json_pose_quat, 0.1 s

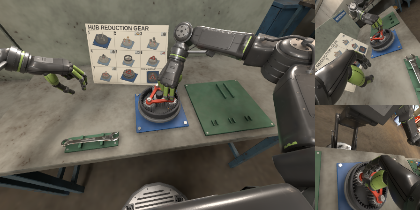R 451 -126 107, 0 -1 -100, -78 62 0, 11, tips 14 33 124, 24 60 125, 6 59 125, -10 40 63, -21 39 57. L 479 223 170, 6 -17 -98, -34 93 -18, 26, tips 15 -27 124, 23 -67 126, 6 -67 125, -10 -40 66, -21 -39 59. Base. Head -9 50. Camera 99 -11 484, 63 -10 -77, -16 -99 0
{"right": {"position": [0.451, -0.126, 0.107], "rotation": [0.003, 0.435, -0.900, 0.004], "gripper": 0.011, "thumb": [0.014, 0.033, 0.124], "index": [0.024, 0.060, 0.125], "middle": [0.006, 0.059, 0.125], "ring": [-0.010, 0.040, 0.063], "little": [-0.021, 0.039, 0.057]}, "left": {"position": [0.479, 0.223, 0.170], "rotation": [0.013, -0.172, 0.981, -0.088], "gripper": 0.026, "thumb": [0.015, -0.027, 0.124], "index": [0.023, -0.067, 0.126], "middle": [0.006, -0.067, 0.125], "ring": [-0.010, -0.040, 0.066], "little": [-0.021, -0.039, 0.059]}, "base": [0.000, 0.000, 0.000], "head": [-0.157, 0.874]}

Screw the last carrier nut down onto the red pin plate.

{"right": {"rotation": [0.001, 0.205, -0.979, 0.006], "gripper": 0.000, "thumb": [0.016, 0.043, 0.121], "index": [0.023, 0.054, 0.124], "middle": [0.006, 0.053, 0.123], "ring": [-0.010, 0.040, 0.060], "little": [-0.020, 0.040, 0.055]}, "left": {"rotation": [0.013, -0.172, 0.981, -0.087], "middle": [0.006, -0.068, 0.125], "ring": [-0.010, -0.040, 0.065]}}
